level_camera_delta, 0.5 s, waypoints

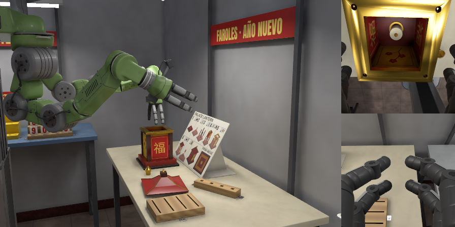R 58 141 1038, 81 50 30, 35 0 -94, 18, tips 18 -17 147, 18 17 146, -18 17 146, -18 -17 147. L -87 328 1747, 2 100 0, 31 0 -95, 126, tips 18 74 147, 18 -74 146, -18 -74 147, -18 74 146. Base. Camera 576, 0 17 99, 100 2 0

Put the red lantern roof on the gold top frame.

R499500499500500500501t500500500i500500500m500499500r500500500 L504491447514502457500t500500500i500500500m500500500r500500500 B500500500
